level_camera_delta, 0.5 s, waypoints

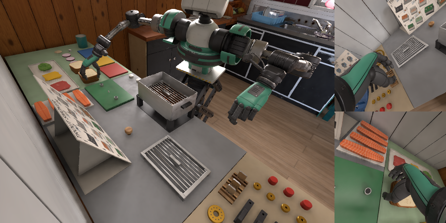R -421 575 959, 2 100 -3, -89 0 -45, 54, tips 15 13 124, 21 81 125, 4 82 125, -13 82 121, -28 84 109. L 276 405 459, 0 100 1, 79 -1 61, 24, tips 15 -28 125, 23 -67 125, 6 -67 125, -10 -40 66, -21 -40 59. Base. Camera 638, 5 65 76, 100 -7 0

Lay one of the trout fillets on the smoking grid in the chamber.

R501499499500500500501t500501500i500500500m500500500r500500500l500500500 L501501499500500500499t500500500i500500500m500500500r500500499l500500500 B520416623
